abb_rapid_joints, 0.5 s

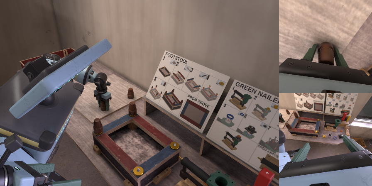R joints 59 77 39 134 -55 91 -2, 293 -303 464, 59 59 -56, 80 -53 28, 110. L joints 115 129 -112 129 -104 70 61, 165 547 32, 0 0 -100, 86 -51 0, 57. Torso joints 403. Base. Camera 513 -632 923, -8 84 -54, 100 9 -1
T_ROB_R: MoveAbsJ [59.3,77.2,38.7,134.4,-55.3,90.7,-2.3], vmax, fine, tool0;
T_ROB_R: g_MoveTo 110.0;
T_ROB_L: MoveAbsJ [114.9,128.9,-112.4,128.6,-104.4,70.4,61.0], vmax, fine, tool0;
T_ROB_L: g_MoveTo 56.9;
Set_torso [402.9];
Set_base [0.0,0.0,0.0];

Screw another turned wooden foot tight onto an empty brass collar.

T_ROB_R: MoveAbsJ [59.3,77.1,38.8,134.4,-55.3,90.9,-2.4], vmax, fine, tool0;
T_ROB_L: MoveAbsJ [114.3,129.2,-108.9,130.3,-102.5,72.8,62.5], vmax, fine, tool0;
T_ROB_L: g_MoveTo 36.6;
